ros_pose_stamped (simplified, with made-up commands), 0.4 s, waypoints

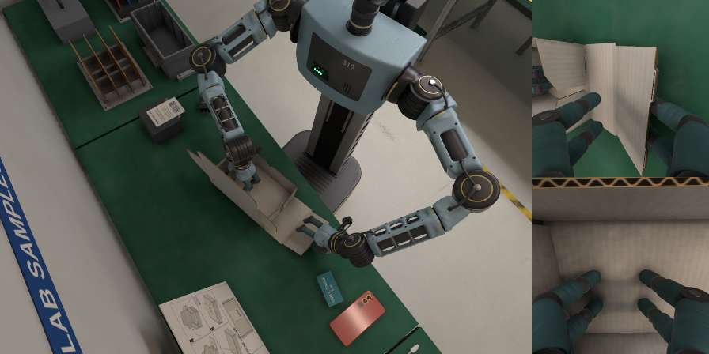R 450 -66 17, 0 0 -100, 3 100 0, 40, tips 18 -28 131, 19 28 131, -19 28 131, -19 -28 131. L 456 219 47, -2 -62 -79, 2 79 -62, 42, tips 19 29 131, 19 -29 132, -19 -28 131, -19 28 131. Base. Camera 770 281 1102, -32 -25 -91, -66 75 2
right_pose: {position: {x: 0.4498, y: -0.0658, z: 0.0174}, orientation: {x: 0.013, y: 1.000, z: 0.000, w: 0.000}}
right_gripper: {position: 0.0404}
right_thumb: {thumb_x: 0.0184, thumb_y: -0.0285, thumb_z: 0.1309}
right_index: {index_x: 0.0186, index_y: 0.0281, index_z: 0.1310}
right_middle: {middle_x: -0.0186, middle_y: 0.0282, middle_z: 0.1309}
right_ring: {ring_x: -0.0186, ring_y: -0.0285, ring_z: 0.1309}
left_pose: {position: {x: 0.4564, y: 0.2187, z: 0.0473}, orientation: {x: -0.010, y: -0.945, z: 0.326, w: 0.005}}
left_gripper: {position: 0.0415}
left_thumb: {thumb_x: 0.0187, thumb_y: 0.0286, thumb_z: 0.1313}
left_index: {index_x: 0.0186, index_y: -0.0292, index_z: 0.1315}
left_middle: {middle_x: -0.0186, middle_y: -0.0284, middle_z: 0.1312}
left_ring: {ring_x: -0.0186, ring_y: 0.0285, ring_z: 0.1313}
base: {forward: 0.0000, left: 0.0000, turn_left: 0.000}

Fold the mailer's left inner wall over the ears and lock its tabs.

right_pose: {position: {x: 0.4497, y: -0.0669, z: 0.0088}, orientation: {x: 0.010, y: 1.000, z: -0.002, w: -0.002}}
right_gripper: {position: 0.0405}
right_thumb: {thumb_x: 0.0184, thumb_y: -0.0291, thumb_z: 0.1311}
right_index: {index_x: 0.0186, index_y: 0.0282, index_z: 0.1322}
right_middle: {middle_x: -0.0186, middle_y: 0.0283, middle_z: 0.1312}
right_ring: {ring_x: -0.0186, ring_y: -0.0283, ring_z: 0.1308}
left_pose: {position: {x: 0.4565, y: 0.1715, z: 0.1148}, orientation: {x: -0.010, y: -0.946, z: 0.325, w: 0.007}}
left_gripper: {position: 0.0422}
left_thumb: {thumb_x: 0.0188, thumb_y: 0.0284, thumb_z: 0.1317}
left_index: {index_x: 0.0186, index_y: -0.0293, index_z: 0.1314}
left_middle: {middle_x: -0.0186, middle_y: -0.0278, middle_z: 0.1314}
left_ring: {ring_x: -0.0186, ring_y: 0.0276, ring_z: 0.1311}
base: {forward: 0.0000, left: -0.0001, turn_left: -0.001}
